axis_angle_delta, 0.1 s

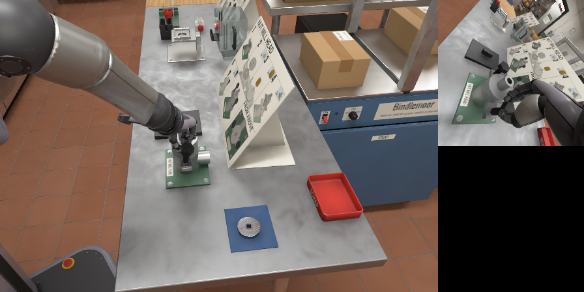R 451 -207 937, 0 0 -100, 90 43 0, 18, tips 13 25 104, 20 53 105, 6 59 106, -9 36 47. Base. Camera 171 -751 1491, 43 60 -68, 81 -59 -1

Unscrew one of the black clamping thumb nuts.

position: 0.2 -0.3 0.3; rotation: -0.06 -0.04 1.00 2.7; gripper: 0.3; thumb: -0.4 0.5 -0.2; index: 0.0 0.1 0.0; middle: -0.1 -0.7 -0.2; ring: 0.0 0.0 0.0
base: 0.0 0.0 0.0
